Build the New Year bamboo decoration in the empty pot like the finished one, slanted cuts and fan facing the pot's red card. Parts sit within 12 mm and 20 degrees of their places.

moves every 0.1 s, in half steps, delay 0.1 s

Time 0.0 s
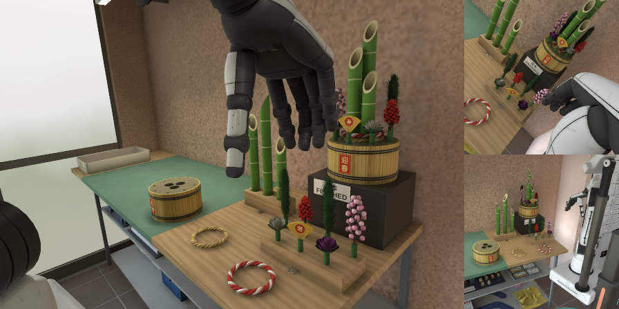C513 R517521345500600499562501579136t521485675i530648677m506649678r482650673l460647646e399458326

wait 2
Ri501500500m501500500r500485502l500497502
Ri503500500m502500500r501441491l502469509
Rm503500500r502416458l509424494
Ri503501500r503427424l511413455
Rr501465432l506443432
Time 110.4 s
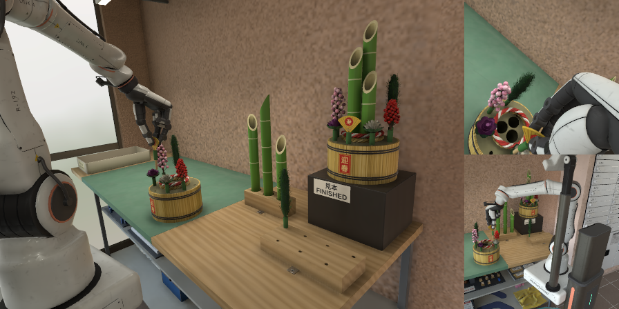C513 R434540489499600499570501572000t522554677i534575678m509573678r485560582l469559574e411455361

R483574511502516502500
R496556503502508502500
R502534498
R503514495
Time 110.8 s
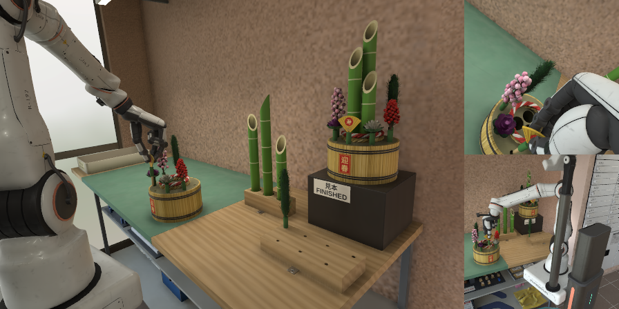C513 R429555492499600499577502564000t522554677i534575678m509573678r485560582l469559574e411455371

hold
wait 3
R502498498
R504498497
hold
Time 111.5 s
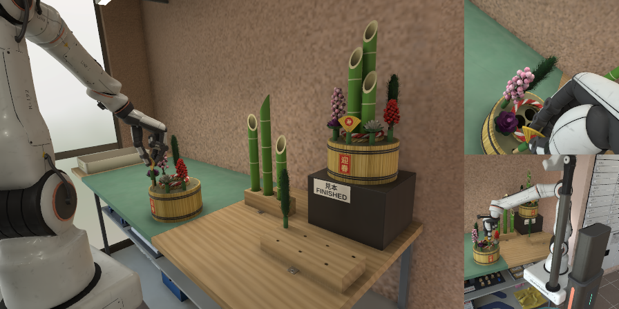C513 R429557492498600499577502564000t522554677i534575678m509573678r485560582l469559574e411455371

hold
hold
R501500494503502495500
R501504492507500493500
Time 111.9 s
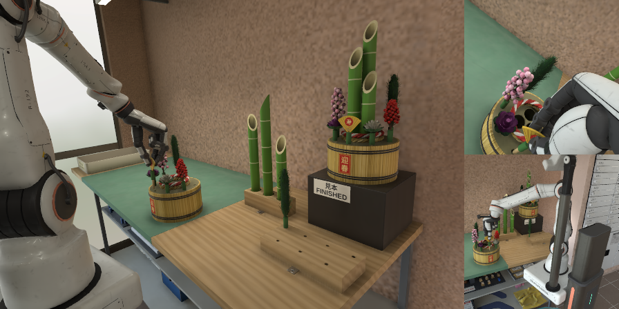C513 R429557492499600500577501564000t522554677i534575678m509573678r485560582l469559574e411455371

R499506494505500495500
R502506498
R500510500
R502510498t501508497i500498499r500501499
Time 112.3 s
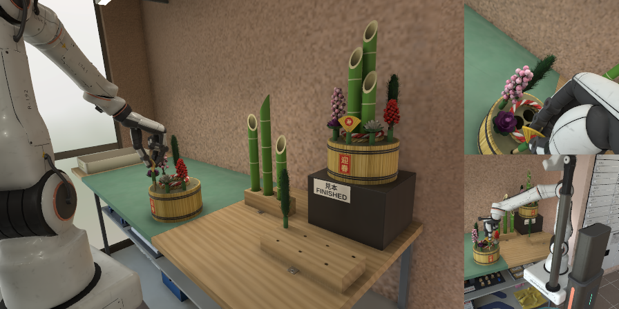C513 R429558492502600503577497563000t522554677i534575678m509573678r485560582l469559574e411455370

R502510498
R502508498
hold
R500500498
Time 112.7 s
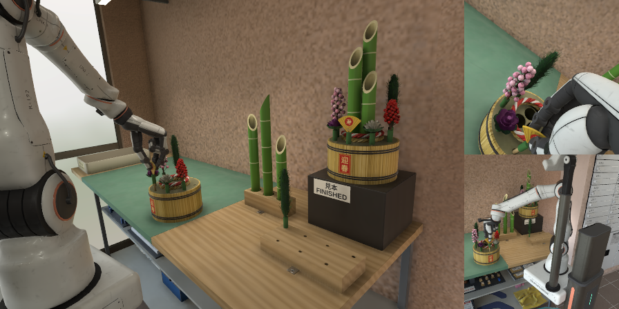C513 R429561492502600502577497564000t522554676i534575678m509573678r486560582l469559574e411455371

hold
hold
R502504498500500502500
R504512499
R504516499500500502500
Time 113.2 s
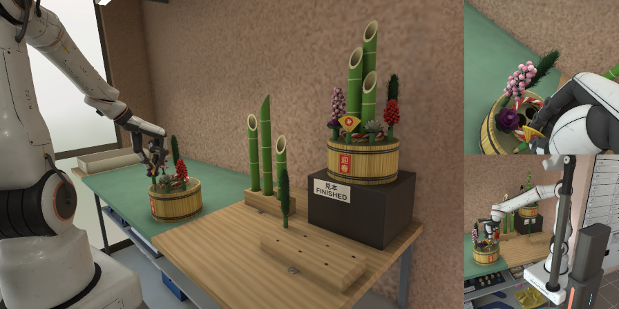C513 R429562491501600502577498564000t522554676i534575678m509573678r486560582l469559574e411455371

R502516498
R502516498
R500516498
R502514498
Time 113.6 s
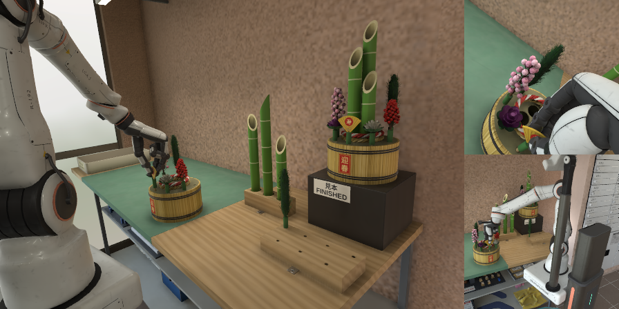C513 R429566492500600502577498564000t522554676i534575678m509573678r486560582l469559574e411455373

R502508498
R502504498
hold
hold
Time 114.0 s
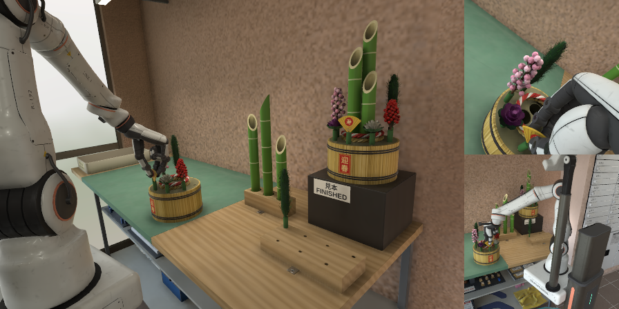C513 R430568492500600502577498564000t522554676i534575678m509573678r486560582l469559574e411455374

hold
Rt500504499i499498499m500498499
Rt501500500i500499500m500499500
Rt500499500i500501500m500501500
Rt500499500i500502500m500502500
Rt500498500i500503500m500503500
Rt500497500i500504500m500503500
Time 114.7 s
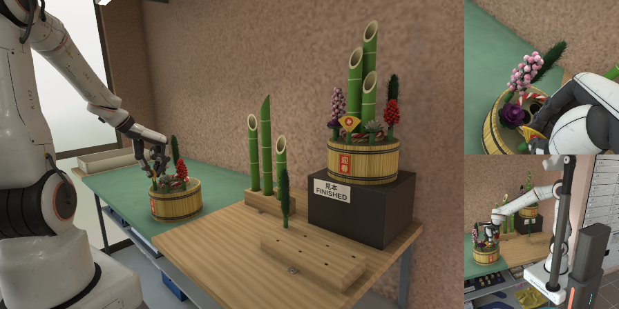C513 R429568492500600503577498564002t522552677i534576678m509574678r486560582l469559574e411455374

Rt500492500i500510500m500512500r500498504l500499502
Rt500492500i500510500m500512500r500497505l499500504
Rt500496500r500499504l501498507
Rm500504500r500500503l501499505
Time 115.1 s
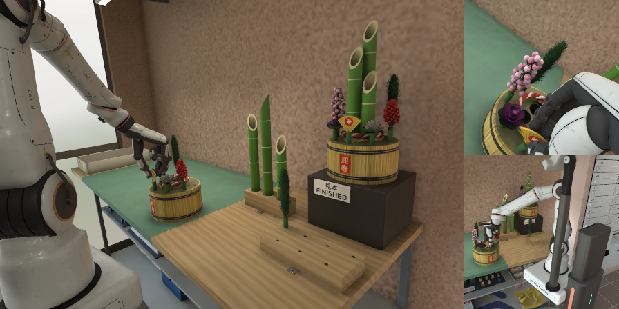C513 R429568492500600503577498564018t522545677i534585678m509585678r486558585l469558576e411455374

Rr500500503
Rl500500502
R500486498r500500503l500500502
R500464498r500500503
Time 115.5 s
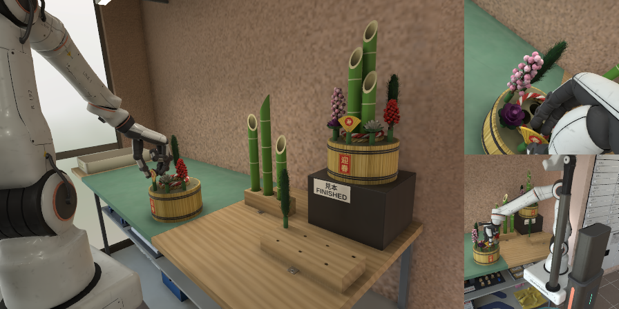C513 R429568492500600503577498564022t522545677i534588678m509588678r486558589l469557581e411455374

R502446498r500500503l501499501
R504438497r500500503l501499501
R518440497t500495500i499505500m500505500r500499502
R540442498498500500500t500489500i499511500m500511500l501499501
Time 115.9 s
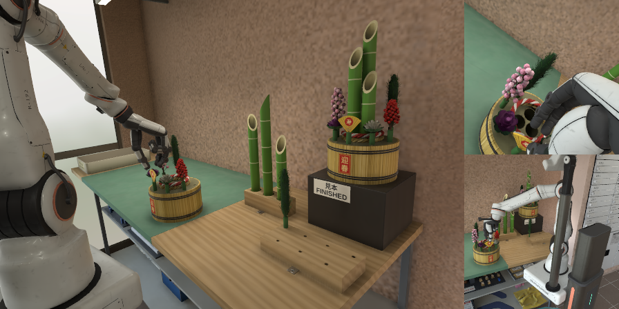C513 R430558492500600503577498563022t522545677i534588678m509588678r486558592l469556583e411455369

R566450494t500485500i500515500m500515500
R588454491498500500500
R601460487
R605464483i500502500
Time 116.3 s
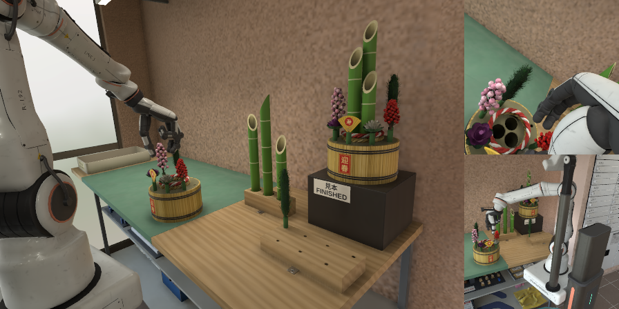C513 R442547490500600501577499564050t522531677i534602678m509603678r486557593l470555584e411455365

R606466478500502498500
R606470476
R605472474499502496500
R603474473501502494500
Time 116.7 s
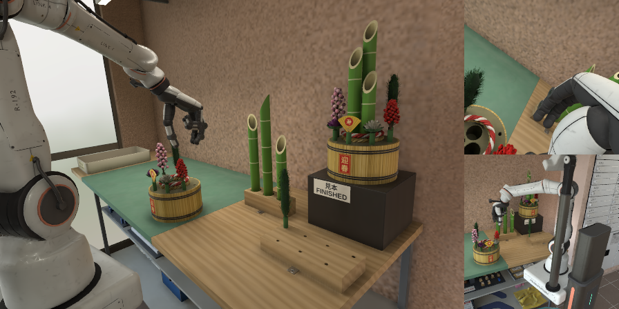C513 R465540486499600501577500563054t522529677i534604678m509604678r486557593l470555584e411455365

R603474471
R603474471501504496500
R605474470501504496500
R603474471501504494500
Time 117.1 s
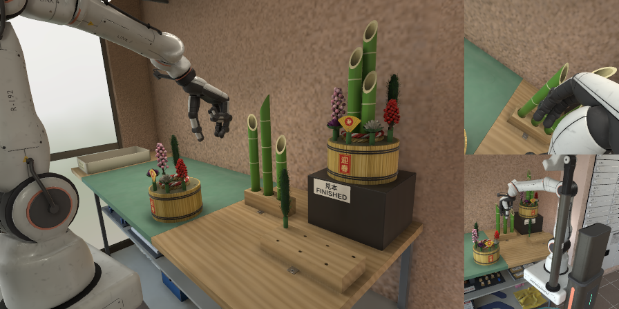C513 R487534480501600501578498562054t522529677i534604678m509604678r486557593l470555584e412455367

R603474475501504494500
R606476478501504496500
R605478489
R611480496
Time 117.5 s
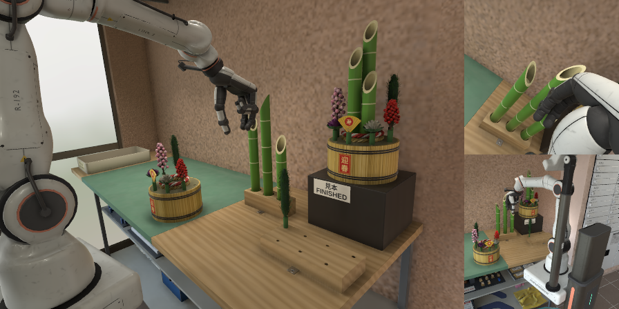C513 R510529475503600501580496560054t522529677i534604678m509604678r486557593l470555584e417455372

R608486508500502500500
R605494525500502502500
R590506537498500502500
R571520542498498502500
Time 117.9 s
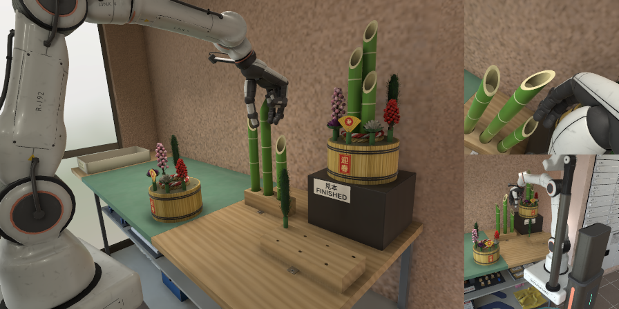C513 R533526476502600501580498560054t522529677i534604678m509604678r486557593l470555584e431459384

R541528534
R519532519502500500500
R503522508
R498510502
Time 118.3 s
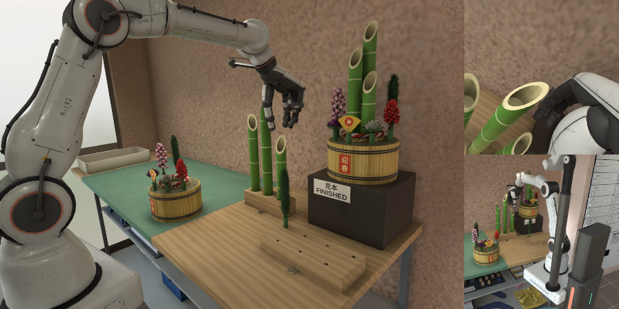C513 R544531483499600500579501561054t522529677i534604678m509604678r486557593l470555584e442465392

R496502501
hold
hold
hold
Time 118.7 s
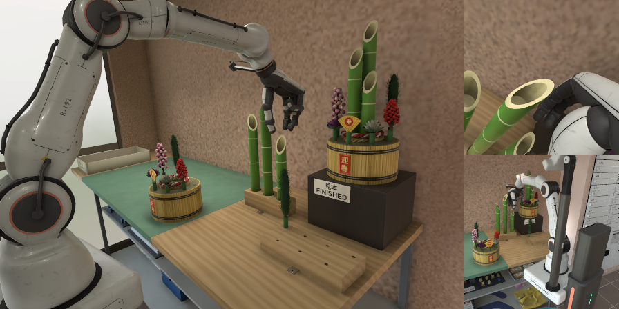C513 R544533483500600500580500561054t522529677i534604678m509604678r486557593l470555584e442465392

hold
R496498499
hold
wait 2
R499510494
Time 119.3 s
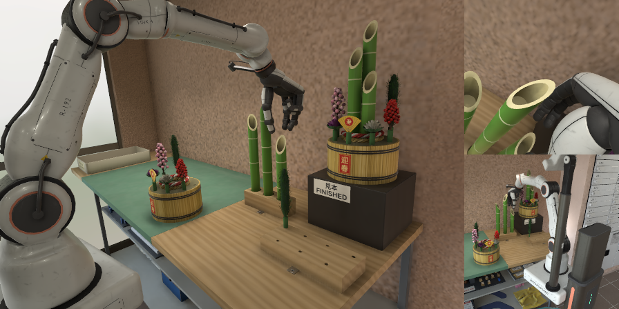C513 R544533484500600500580500561054t522529677i534604678m509604678r486557593l470555584e442465392

R499522490
R499536492
R499544496
R498552498
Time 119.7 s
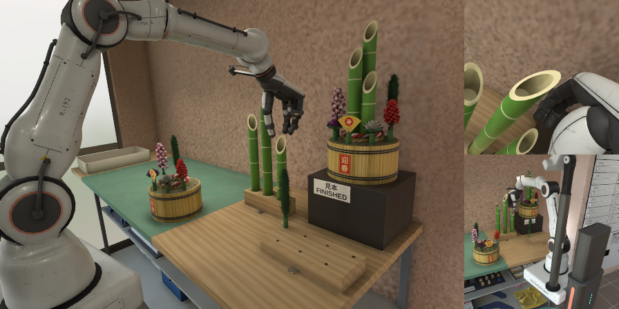C513 R544537482500600500579500561054t522529677i534604678m509604678r486557593l470555584e442464392

R497552496
R497550496
R498550498t500503500i500497500m500496500
R498536498t500509500i500491500m500491500
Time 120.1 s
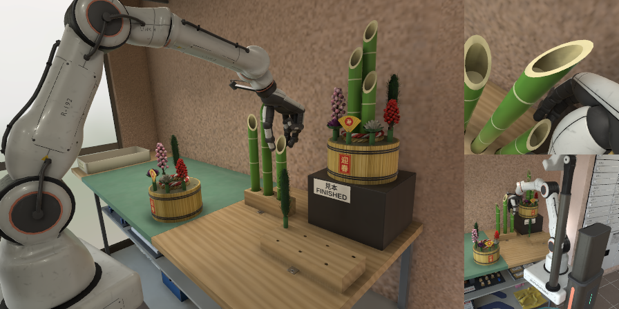C513 R544549482500600500579500561054t522529677i534604678m509604678r486557593l470555584e443465393

R500522498t500512500i500487500m500487500
R500512498t500512500i500488500m500489500
R500506498t500504500i500494500
Rt500499500i500499500m500499500
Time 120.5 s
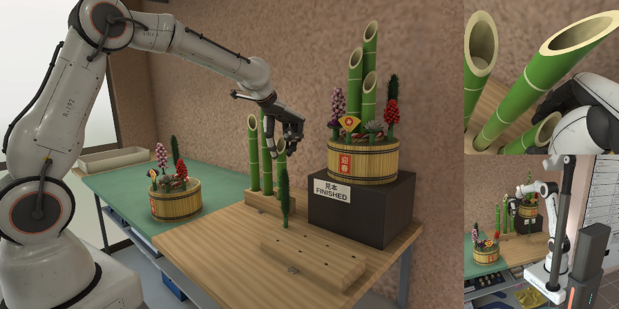C513 R544555482500600500579500561031t522540677i534592678m509592678r486557593l470555584e444466394

R498500498t501514496i499492498m500492497r500500498l500501499
Rt503532489i497485495m499485493r500500496l500500496
Rt504544482i497478492m499479490r500500496l501500496
Rr500500496l501501496
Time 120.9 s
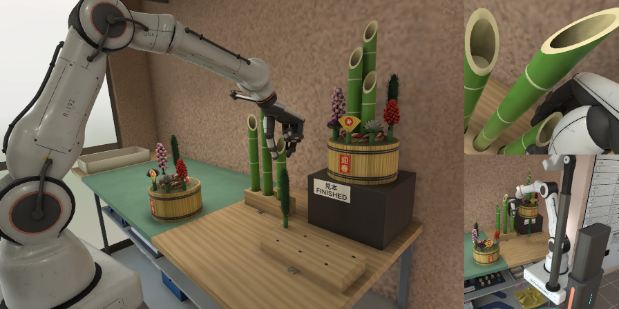C513 R544556482500600500579500561027t522542676i534589678m509590678r486557592l470556583e444466394

Rt504542483i497478492m499478491r500500496l501501496
Rm499478490r500501496
Rr500501496l500501497
Rr500501496l500501497
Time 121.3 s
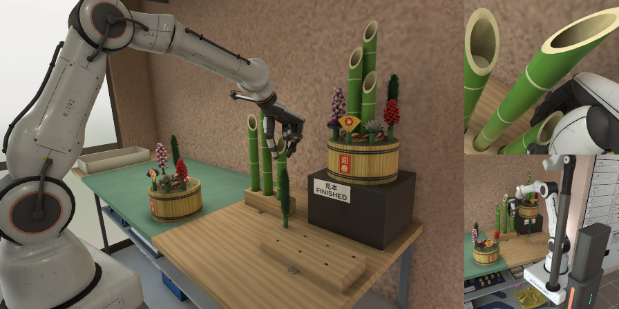C513 R544556482500600500579500561024t522543676i535588678m508590678r486557586l470557578e444466394

R500486498
R500464498r500501496l500501497
R500444498
R498436498
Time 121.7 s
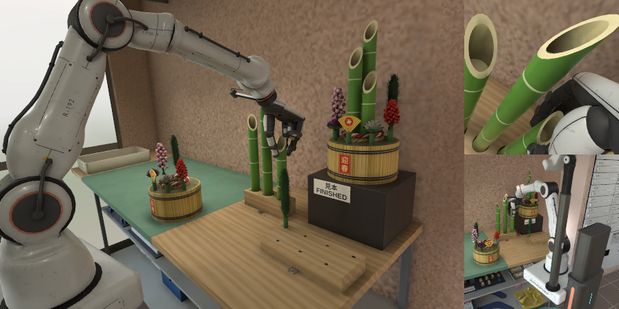C513 R544553483500600501579500561024t522544676i535588678m507590678r486558582l470558575e444466393

R495438497498502500500i495479492r499502499l500501499
R489444492
R471454480498506502500
R447456467498512502500r500502499
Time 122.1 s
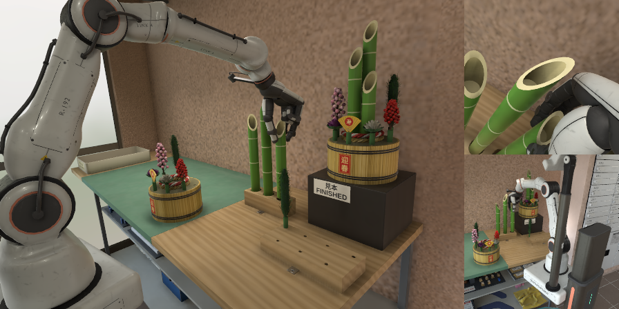C513 R543540482500600500580500560024t522544676i534589678m507590678r486560580l469559573e441464392

R424462463498516500500
R405466470496516501500
R394472483496514503500
R391476502498512502500
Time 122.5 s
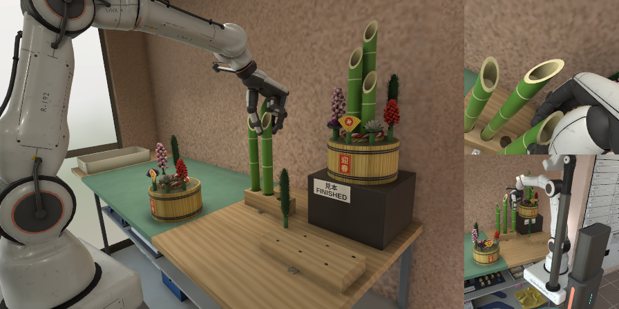C513 R528532475500600499586501551024t521544676i534589678m507590678r486561580l469559573e429458383

R394480520498510500500
R396480534500508500500
R399480545500504500500
R402480551500502500500
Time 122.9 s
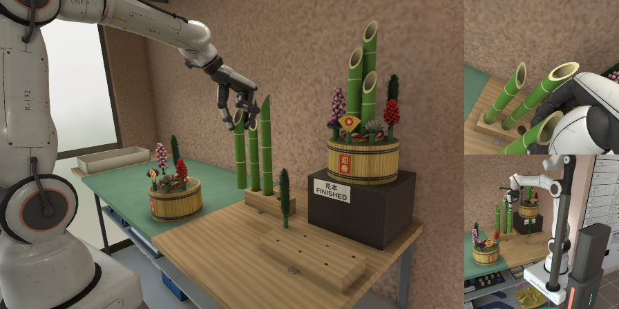C513 R506528479500600500590500544024t521544676i534589678m507590678r486561580l469559572e418456376

R401482555
R405484554502500502500
R403482553
R402484549
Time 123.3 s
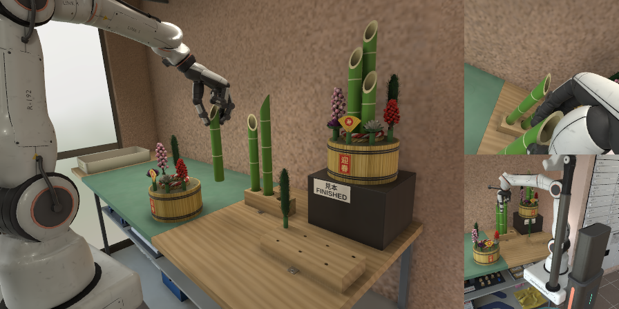C513 R486524491502600501591498542024t521544676i534589678m507590678r486561580l469559572e416456377

R399482543500502502500
R396484535501504504500
R398484521501506504500
R400486507498510502500
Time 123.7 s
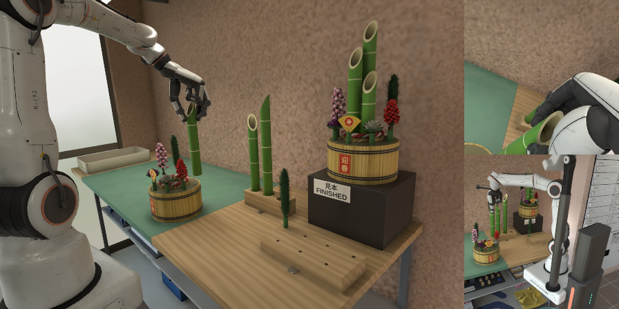C513 R464520501501600502592498540024t521544676i534589678m507590678r486561580l469559572e414456380

R418490490498512502500
R442498476498512502500
R468506472496510503500
R487518482496506503500
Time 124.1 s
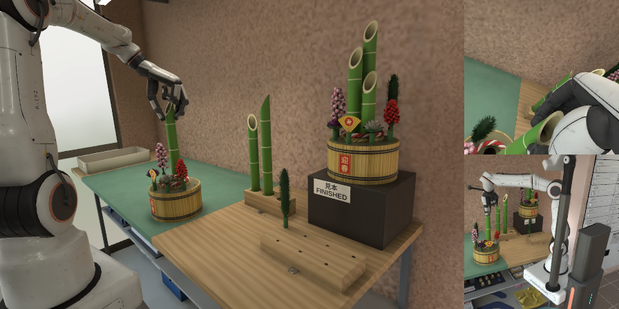C513 R446518500501600502595498532024t521544676i534589678m507590678r486561580l469559572e412456380

R499520492
hold
hold
R502498498
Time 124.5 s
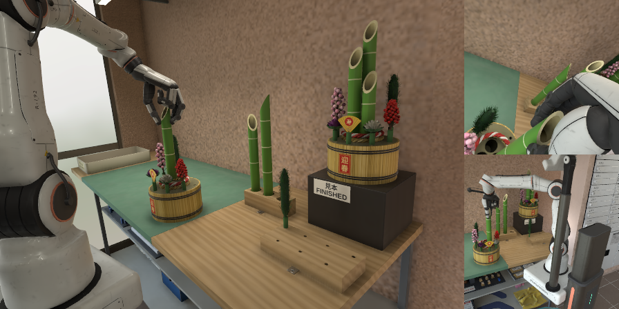C513 R444522498501600500596499529024t521544676i534589678m507590678r486561580l469559572e412456380

hold
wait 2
R504498497
hold
hold
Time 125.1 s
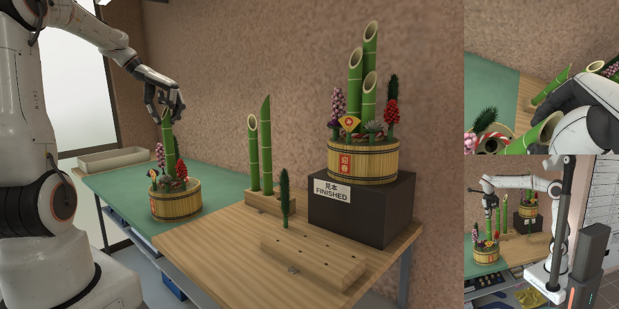C513 R445522498500600500596500529024t521544676i534589678m507590678r486561580l469559572e412456380

hold
R502502500
R504506501t504541484i496477492
R504512501
R502516500
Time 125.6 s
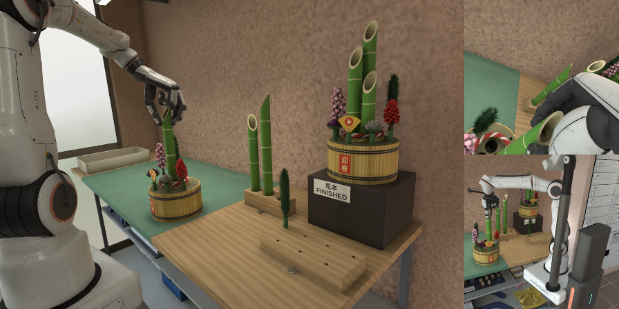C513 R445523499500600500596500529024t521543676i534588678m507590678r486561580l469559572e412456381

R500518498
R499518496
R501518496
R501518496
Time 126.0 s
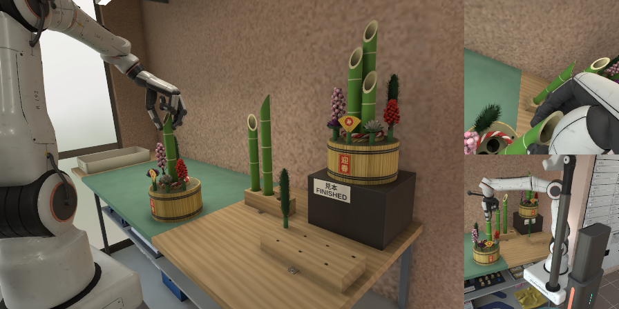C513 R445527499500600500596500530024t521543676i534588678m507590678r486561580l469559572e412456381

R501516496
R501514496
R501512496
R502512498
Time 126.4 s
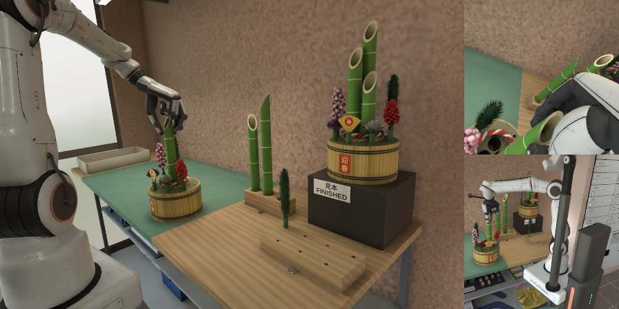C513 R445531499500600500596500530024t521543676i534588678m507590678r486561580l469559572e412456381

hold
hold
hold
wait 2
R499506492504500499500
